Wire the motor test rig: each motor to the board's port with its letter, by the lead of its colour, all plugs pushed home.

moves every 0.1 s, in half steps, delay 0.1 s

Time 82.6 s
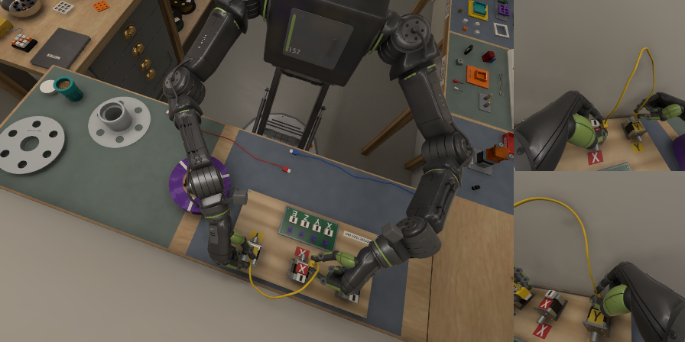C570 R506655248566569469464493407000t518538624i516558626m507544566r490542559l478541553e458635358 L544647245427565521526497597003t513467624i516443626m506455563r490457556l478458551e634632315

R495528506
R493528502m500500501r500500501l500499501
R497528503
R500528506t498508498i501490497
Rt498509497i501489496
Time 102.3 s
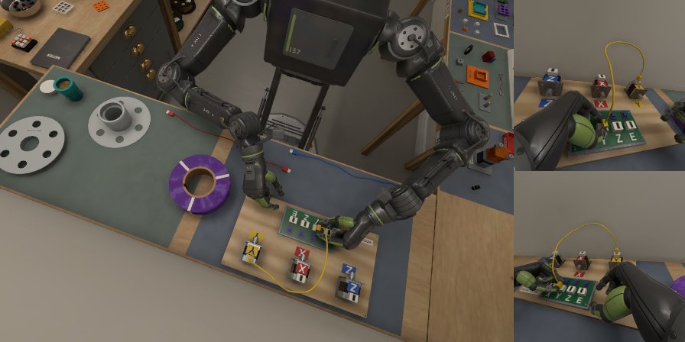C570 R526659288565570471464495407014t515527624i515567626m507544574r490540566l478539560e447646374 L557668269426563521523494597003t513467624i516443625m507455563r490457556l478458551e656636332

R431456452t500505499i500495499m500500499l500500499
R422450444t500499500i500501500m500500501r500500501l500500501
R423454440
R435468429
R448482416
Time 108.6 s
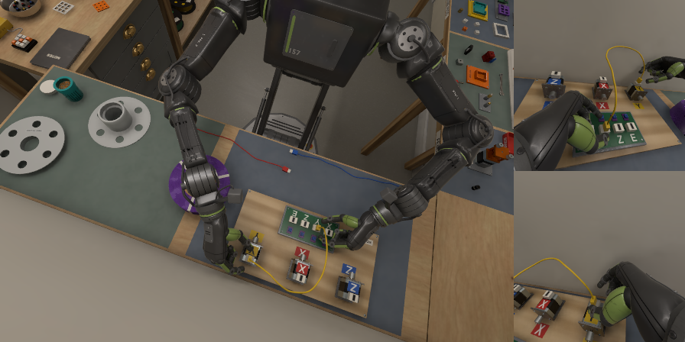C570 R504654249565569470464494407022t515521624i515573625m506543573r490541565l479539559e455633359 L558666268426563521523494597018t513477624i515430625m507456566r490458558l478459553e658634332

R479476516 L515478497m500500506r500500502l500500503
R489488507m500500501 L507488498i500501500m500500502r500500502l500500502
R496496505t500501500 L503494500m500500502r500500502
Lr500500502
Lr500500502l501500501
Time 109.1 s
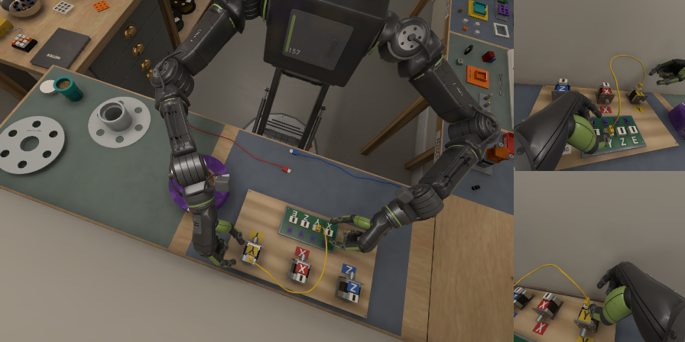C570 R498648253566569470464494407021t515522624i515572625m507543574r490541566l479539559e451631362 L563660267426563521523494597019t515477624i515429625m507457573r490459564l478460558e660632333

hold
R499498504 L500496503l501501501
R492498512500500506500 L511490509
R485496527504500511500 L524480515498500499500
R474492546507500519500e468480522 L526474522496500492500
R464492561509500526500e458468527 L519472527494502482500
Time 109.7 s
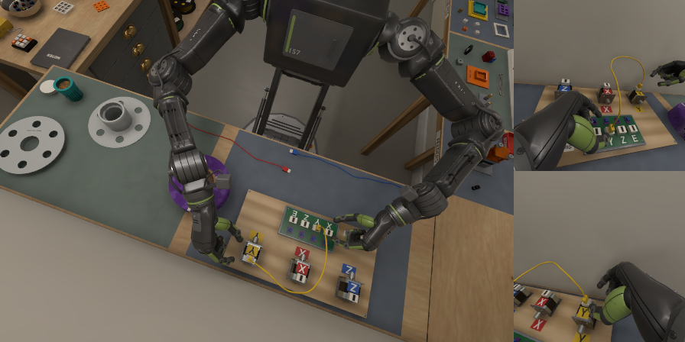C570 R497648255563572471464494407020t515523624i515572625m507543574r490541566l479539559e449631363 L565658268426564521523494597019t515477624i515429625m507457574r490459566l479461560e662630335

R461492567511500530500e460470532 L501476527491504474500
R460494568511500530500 L485482521488504468500
R461494567512500532500 L476486519487504466500
R461496567512500532500 L476486519489502464500
R463494568512500532500 L476486519487502466500e470490464
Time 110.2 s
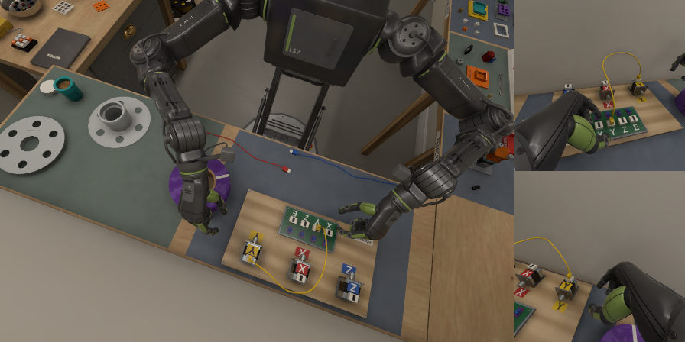C570 R486647272541588478465493406020t515523624i515572625m507543574r490541566l479539559e438623372 L566654273444581516524497597019t515477624i515429625m507457574r490460566l479461560e662626333

R462494570511500530500 L475486520487504466500e463490460
R462494570511500530500 L476486522486504464500
R461496567512500532500 L475488520486504464500
R463496568512500532500 L475490520489502464500
R463496568512500532500 L475488520489502464500
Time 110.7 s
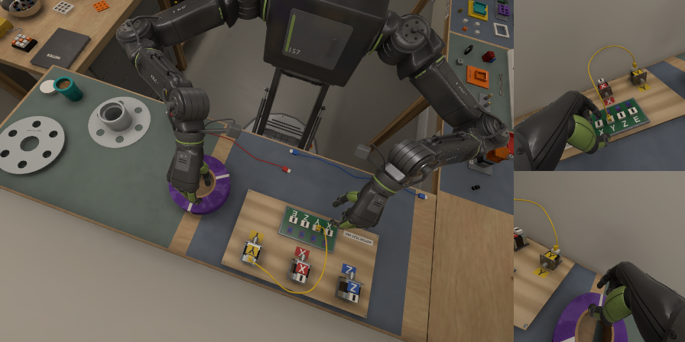C570 R476647289517598486467493406020t515523624i515572625m507543574r490541566l479539559e431618381 L562651277470595507526501597019t515477624i515429625m507457574r490460566l479461560e652624323

R463496568511500530500e484474528 L478488520487504466500
R464496567511500530500 L478490520487504466500
R463496568512500532500 L476490522487504466500
R463496565512500532500 L475490520486502464500
R463498565512500532500 L476492519487502463500e434472470
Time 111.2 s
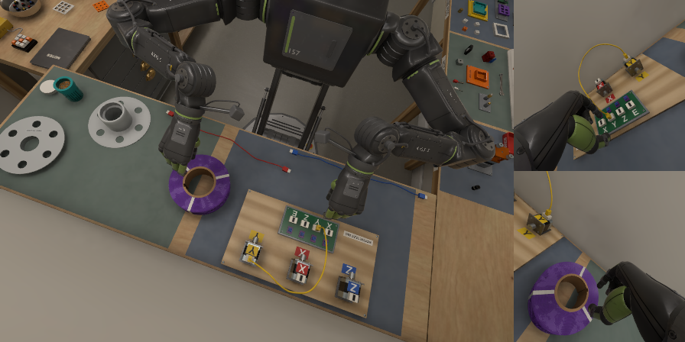C570 R465646307488599496469493405020t515523624i515572625m507543574r490541566l479539559e427612389 L557649282502600496529503596019t515477624i515429625m507457574r490460566l479461560e636621313

R464500567511500530500 L478492520489502464500e433460474
R463500568511500530500 L478490520487504466500e434452478
R463500568511502530500 L478492520487504466500e435452481
R464498567512502532500 L479492519487502466500e431462486
R467498564511502530500 L482492519489502467500e434464491
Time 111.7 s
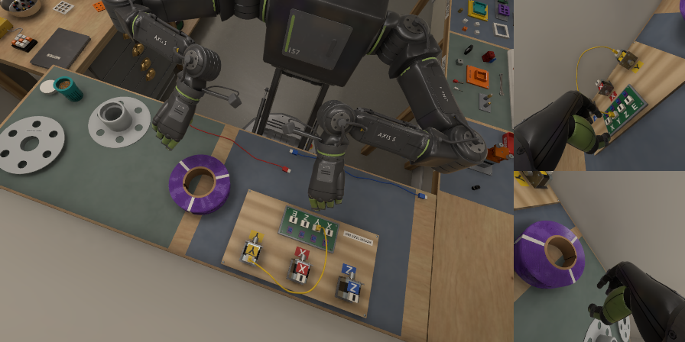C570 R452646327458590507470494405020t515523624i515572625m507543574r490541566l479539559e423610399 L551647286536592482534505594019t515477624i515429625m507457574r490460566l479461560e618611306

R475498547509500523500 L486494514491502477500e447460497
R484500534507500516500 L491498511493502484500e463462500
R493498518 L498498506496500492500e480474502
L502496501500500497500
hold
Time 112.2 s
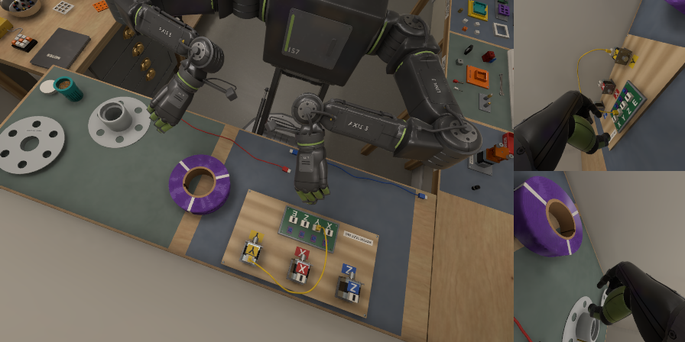C570 R445645338442580513471495404020t515523624i515572625m507543574r490541566l479539559e422609405 L548645289553581475536505593019t515477624i515429625m507457574r490460566l479461560e605601306

hold
hold
hold
R503498500 L504500501
R506498500
hold
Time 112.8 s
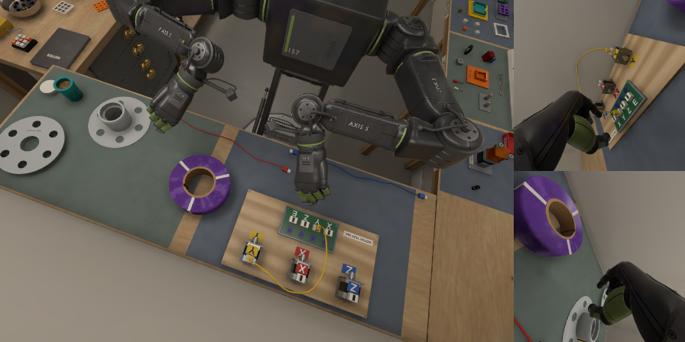C570 R445646338442580513471495404020t515523624i515572625m507543574r490541566l479539559e422609405 L548646289554581475536504593019t515477624i515429625m507457574r490460566l479461560e605601306

L504498501
hold
hold
B497497500
B488490500
B475480500
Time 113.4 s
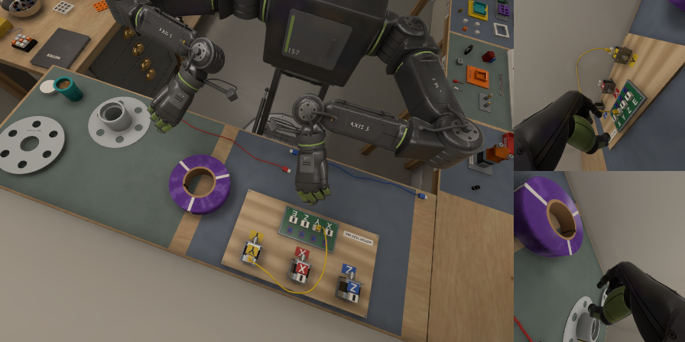C570 R445646338442580513471495404020t515523624i515572625m507543574r490541566l479539559e422609405 L548646289554581475536504593019t515477624i515429625m507457574r490460566l479461560e606601306

B465472500
B460467500
B460467500
B465472500
R503500490 B476480500
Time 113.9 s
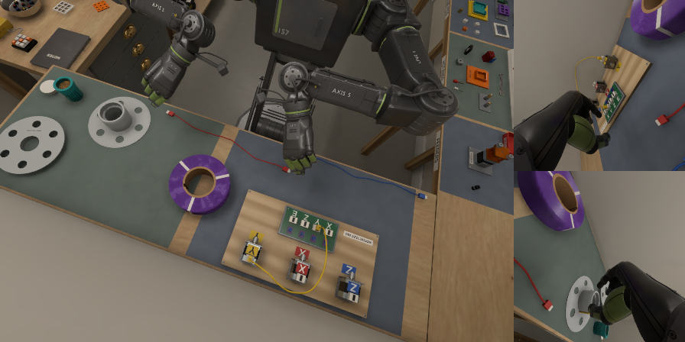C570 R437645361442580513471494404020t515523624i515572625m507543574r490541566l479539559e414609426 L540645312554580475536505593019t515477624i515429625m507457574r490460566l479461560e598601327

B489490500
hold
hold
hold
hold
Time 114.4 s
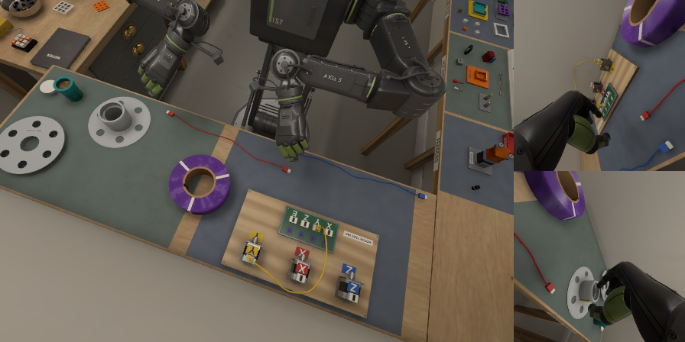C570 R434645367442580513471495404020t515523624i515572625m507543574r490541566l479539559e411609433 L537646319554581475536505593019t515477624i515429625m507457574r490460566l479461560e596601335

hold
hold
hold
hold
hold
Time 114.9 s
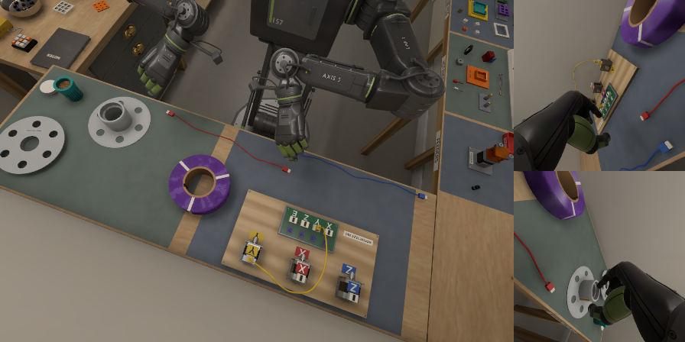C570 R434645368442580513471495404020t515523624i515572625m507543574r490541566l479539559e411609434 L537645319554581475536505593019t515477624i515429625m507457574r490460566l479461560e595601335

R506514500500502503500 L500514503498502499500e494494500
R508534499502504504500 L497534503498504496500e489488501
R512558495504508508500 L492558501496508492500e475482502
R516578490505512512500 L490578499496510489500e461480503
R519586490507512514500 L490586499495512488500e452484504
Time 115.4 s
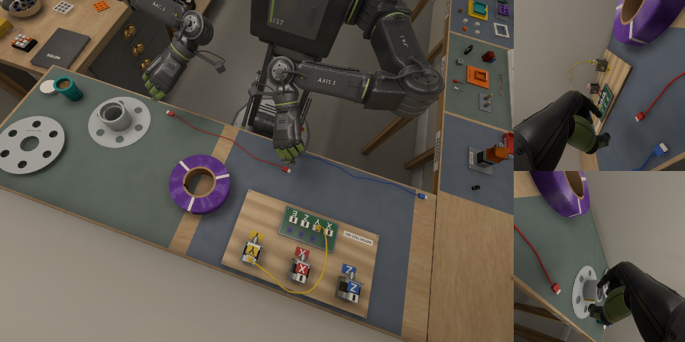C570 R435653367440578516468495405020t515523624i515572625m507543574r490541566l479539559e412612429 L536653319556578472539504592019t515477624i515429625m507457574r490460566l479461560e592599335

R518584491505510512500 L493584499493510489500e453506502
R514568496504508508500 L496568502495508493500
R510548498500504506500 L497550503498504496500
R506532500500502503500 L502534501
R503526500 L502526501500502500500
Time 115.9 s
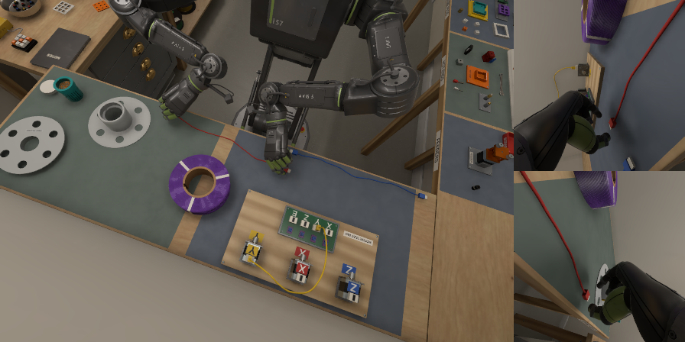C570 R438671365435572525461496408020t515523624i515572625m507543574r490541566l479539559e417623417 L534671318560572465547504588019t515477624i515429625m507457574r490460566l479461560e582602336

R502518501 L502518501
R502510501 L502512501
hold
Lt503501500
Rt504499501 Lt504501501
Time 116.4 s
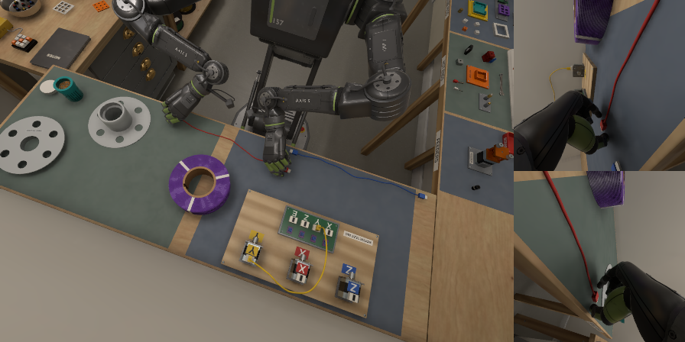C570 R439676365435571525460496408019t512523624i515572625m507543574r490541566l479539559e418625417 L534677318560572464547504588019t512477624i515429625m507457574r490460566l479461560e581605336

Rt505499501 Lt505501501
Rt504504501i500497501 Lt504497501i500504500
Ri500497500 Lt504495500
Rt503505500i500495500 Lt503495500i500504500
Rt503507500i500494500 Lt503494500i500504500
Li500504500
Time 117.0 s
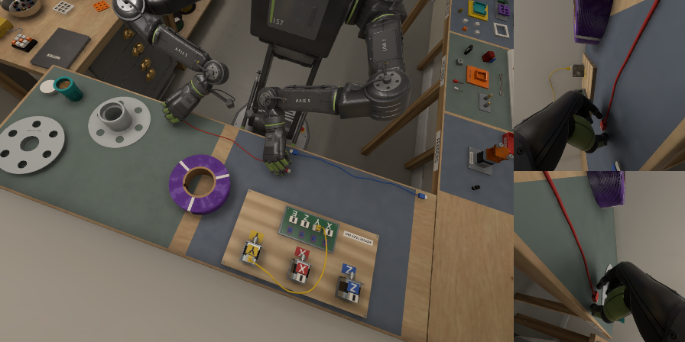C570 R439676365435571525460496408016t512525625i515569625m507543574r490541566l479539559e418625417 L534677318560572465547504588016t512475624i515432625m507457574r490460566l479461560e581605336

Rt503507500i500494500 L504502501t503494500i500505500
Rt504507500i501493500 Lt504494500i501505500
Rt503507500i501493500 Lt504494500i501506500
Rt503507499i501491499 Lt503494500i501507500
Rt503507499i502490499 Lt503494500i501508500
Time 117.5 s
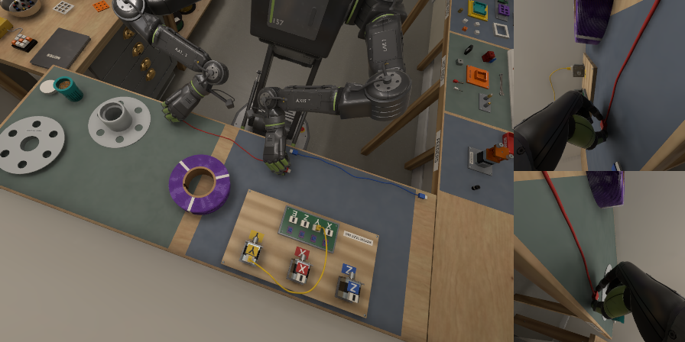C570 R439676365434571525460496408007t512532625i515564627m507543574r490541566l479539559e418625417 L534677318560572464547504588009t512470625i515435626m507457574r490460566l479461560e581605336

R502502504t502503500i501491499 Lt502494500i501509499
Rt503506498i502490497m500500499 Lt502496500i501511499
Rt503511496i503485494m500500497r500500497l500501498 Lt503494498i502511497
Rt503516494i503481492l501500497 Lt503489496i503515495m500500497r500500497l500500498
Ri503482494m500500497r500500497l501501497 Lt504484494i504519492
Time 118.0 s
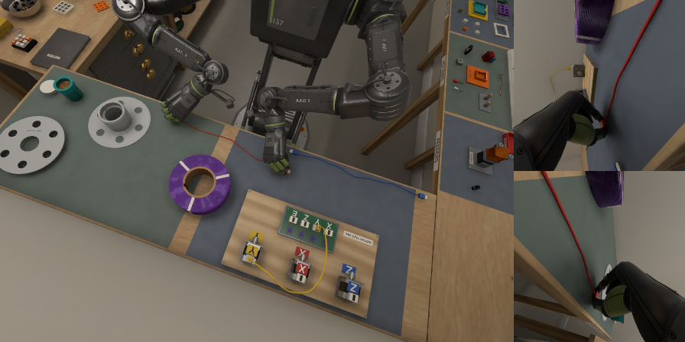C570 R439676365434571525460495408002t513535625i515561627m507543574r490541566l479539559e418625417 L534676318560572464547505588003t513466625i515439628m507456574r490460566l479461560e581605336

Rm500500497r500500497l501501498 Li503519493m500500497r500500497l501500497
R502498504t503518494i503479493m500500497r500500497l500500498 L503500503t503483493i504522491m500500497r500500497
R503490503t503518493i504478491m500500497r500500497l500500498 L503492503t503482494i504523491m500500497r500500497l501499497
R502474501500500497500t503519493m500500497r500500497l500500498 L502478504502500501500m500500497r500500497
R504456498497500497500t503513496i503485495m500500497l500501498 L500462506503500505500m500500497r500500497l500500498e513476500
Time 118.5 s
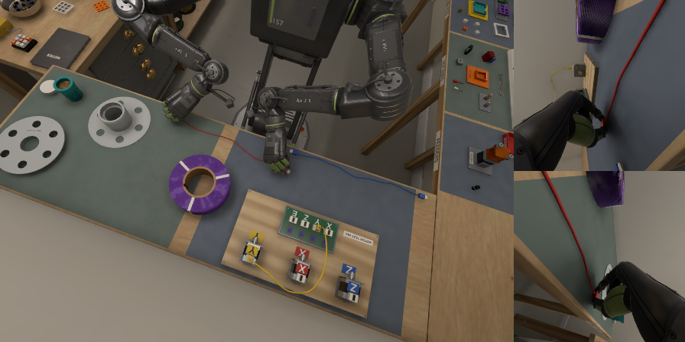C570 R439676365434571525460496408001t513536624i515560626m507544569r490541561l479540555e418625417 L534676318560572464547505588001t514464624i518440627m507456570r490460562l479461556e581604336

R510446498495500490500t503510497i502491497m500500497r500501497l500501498 L500446503505498512500t505484495i497518493m500500497l500500498e526464501
R517438496491500479500m500500497l500501498 L499438504509498521500t507489497i496512495m500500497r500499497l500500498
R520434496488498471500i501490497e484464525 L499436507512498529500t507491497i497510496m500500497l500499498
R524434494488498468500m500501498r500501499l500501499e482466527 L499434507514498533500i501510497m500499498
R524436494487498466500 L499436507516496534500r499499499l500499499
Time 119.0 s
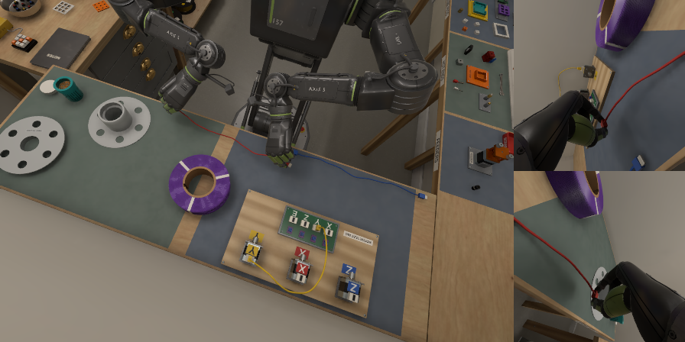C570 R442663363445581520460495408002t514535624i516560626m507544564r490541557l478541551e415618420 L533663319549582470546506589002t515466625i516441626m507456564r490459557l479460552e590596336

R523442491487498466500 L498442509516496534500t501489497l500499499
R523452491487498466500 L498452509514496533500
R523466491487498466500 L498466512514498533500t500490497r500499499e552498507
R523474491487500466500 L498474512514498536500e550504509
R526478491487500466500 L498478512516496534500
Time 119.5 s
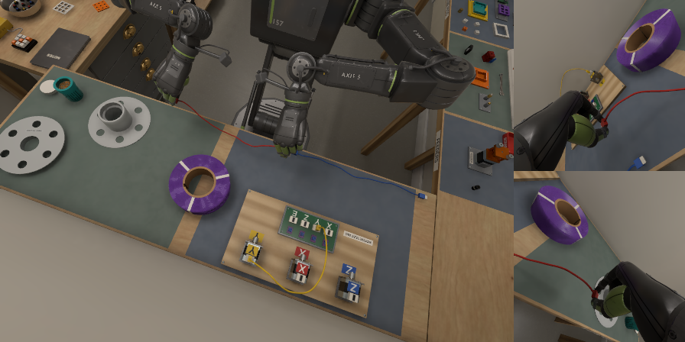C570 R449650361473596509461497408003t514535624i516560626m507545563r490542556l478542551e413613428 L531650322522596483541507591003t516466625i515441626m507455563r490458556l478459551e606593337

R528480489487498466500 L500480513516496534500
R526480491486498467500 L500480513516498534500
R526480491484498466500 L498482512514498533500
R525480492487498466500 L498482512514496533500t500490497
R525482492487498466500 L497482513516496534500
